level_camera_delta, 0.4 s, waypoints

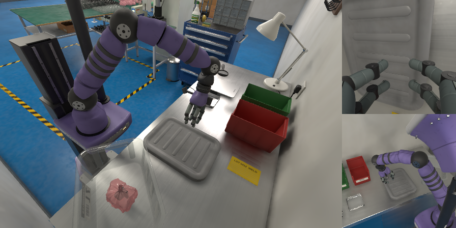R 135 525 503, -16 94 -29, 52 33 79, 30, tips 18 -23 147, 18 23 147, -18 23 147, -18 -23 146. Camera 623, 5 69 72, 100 -7 0

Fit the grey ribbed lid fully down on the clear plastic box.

R522519525497501501501t500501500i500500500m500500500r500500500
